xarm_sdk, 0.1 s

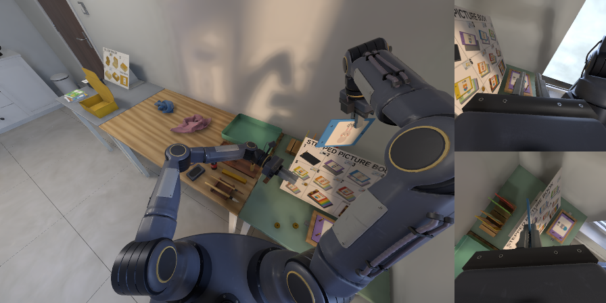R 490 -411 1180, -2 -47 -88, -97 -20 13, 3. L 378 -243 971, -59 -81 -5, -78 54 31, 20. Base. Head 4 50. Camera 50 4 1518, 64 5 -77, 7 -100 0
right.set_servo_cartesian([489.7, -410.8, 1180.1, 171.9, -27.2, -74.8])
right.set_gripper_position(25)
left.set_servo_cartesian([377.7, -243.5, 970.9, 99.0, -71.6, -44.4])
left.set_gripper_position(155)
base.move(0.0, 0.0, 0.0)
head.move(4.1, 50.0)

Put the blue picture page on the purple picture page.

right.set_servo_cartesian([434.7, -400.8, 1146.1, 168.4, -27.3, -86.2])
right.set_gripper_position(2)
left.set_servo_cartesian([381.5, -239.1, 977.1, 98.4, -74.8, -44.9])
base.move(0.1, 0.2, 0.0)
